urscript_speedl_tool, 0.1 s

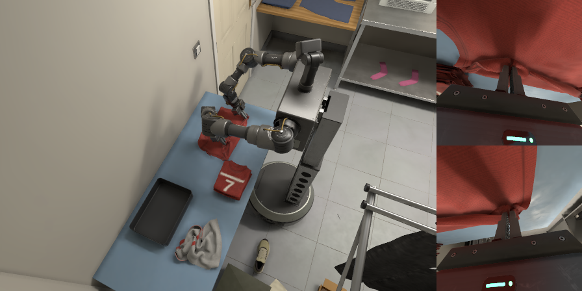R 95 1542 1168, 50 84 -23, 41 0 91, 4. L -55 1539 956, 43 88 -19, 40 0 92, 6. Base. Camera 1573, -5 85 52, 100 6 0

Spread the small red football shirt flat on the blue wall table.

speedl(in_tool([-0.023, 0.004, 0.014, 0.00, 0.00, 0.00]), a=5) # right
rq_move(241) # right
speedl(in_tool([-0.024, 0.000, 0.008, 0.00, 0.00, 0.00]), a=5) # left
rq_move(238) # left
set_base([0.034, 0.000, 0.00])
